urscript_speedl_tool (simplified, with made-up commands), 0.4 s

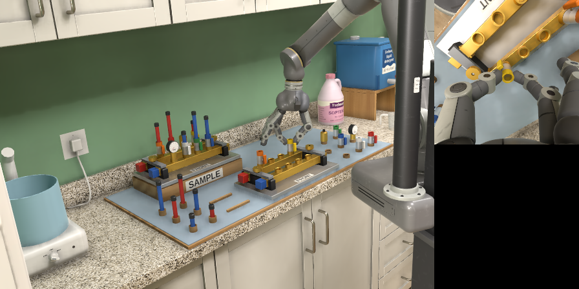R 213 503 1527, -9 99 -3, -99 -9 5, 14, tips 0 -18 174, 30 95 176, 0 19 178, -30 95 176. Camera 1502, -3 31 95, 100 9 0

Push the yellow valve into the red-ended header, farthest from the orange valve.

speedl(in_tool([0.000, 0.000, 0.000, 0.00, 0.00, 0.00]), a=5)
rq_move(219)
set_thumb([0.000, -0.049, 0.015])
set_index([0.000, 0.000, 0.000])
set_middle([0.000, 0.076, 0.028])
set_ring([0.000, 0.000, 0.000])
